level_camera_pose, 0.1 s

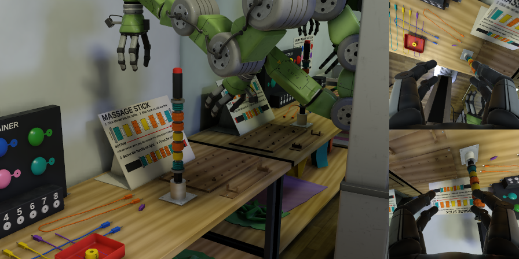R 87 360 1507, -43 78 45, -72 0 -70, 70, tips 18 -43 147, 18 43 147, -18 43 147, -18 -43 147. L -181 209 1435, 0 100 0, 29 0 96, 66, tips 18 41 146, 18 -41 146, -18 -41 146, -18 41 146. Base. Camera 1414, 0 28 96, 100 0 0
R522590627457578545428500430070t500500500i500500500m500500500r500500500 L455552609500600500529500596066t500500500i500500500m500500500r500500500 B500500500

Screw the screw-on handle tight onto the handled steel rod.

done
